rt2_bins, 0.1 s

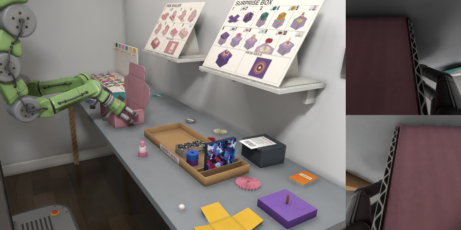R 533 -137 31, 74 -8 -67, 2 100 -9, 6, tips 18 -12 126, 18 10 124, -18 7 124, -18 -15 125. L 534 86 28, 73 4 -68, 1 100 8, 6, tips 18 11 126, 18 -11 125, -18 -9 126, -18 13 127. Base. Camera -4 -1423 533, 48 81 -33, 86 -50 1

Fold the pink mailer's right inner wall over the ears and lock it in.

0 129 129 133 134 128 128 255 128 126 129 128 130 130 128 132 131 128 124 130 129 127 132 122 128 128 255 128 130 129 128 126 129 128 124 130 128 132 130 128 128 128
